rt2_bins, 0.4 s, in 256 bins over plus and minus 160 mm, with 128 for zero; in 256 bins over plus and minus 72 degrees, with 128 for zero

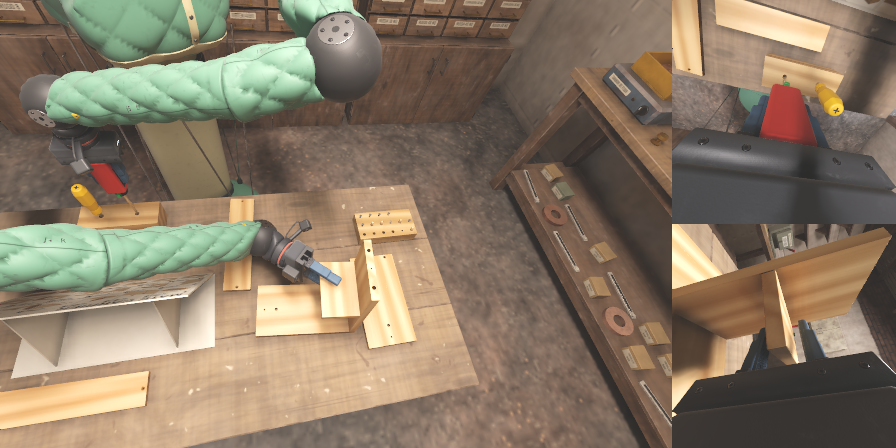R 786 47 158, 92 40 0, 0 -1 100, 40. L 318 -255 223, -1 1 -100, -43 -90 -1, 42. Base. Camera 950 -182 868, -35 39 -85, 58 80 13

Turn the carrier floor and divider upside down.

0 128 128 128 128 128 128 163 128 128 120 128 128 128 181 128 128 128
